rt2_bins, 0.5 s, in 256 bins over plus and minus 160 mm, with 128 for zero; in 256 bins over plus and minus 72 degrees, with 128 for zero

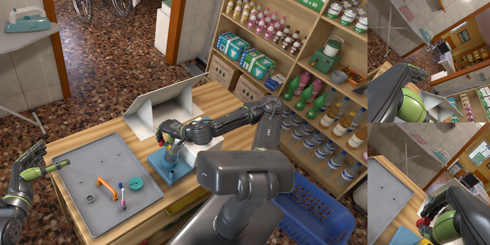R 425 -231 227, 26 0 -97, 97 -3 26, 12, tips 15 30 124, 24 56 125, 6 57 125, -10 43 56, -22 42 51. L 482 162 433, 7 -100 0, -97 -7 25, 96, tips 15 12 123, 21 -106 124, 4 -106 125, -13 -107 122, -28 -104 102. Base. Camera -7 330 1060, 38 -60 -71, -75 -65 15

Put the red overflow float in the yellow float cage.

0 121 84 111 129 149 128 255 128 129 128 128 128 128 128 128 128 128 128 128 128 128 128 128 128 128 128 128 128 0 128 128 128 128 128 128 128 128 128 128 128 128 128 128 128 128 128 128
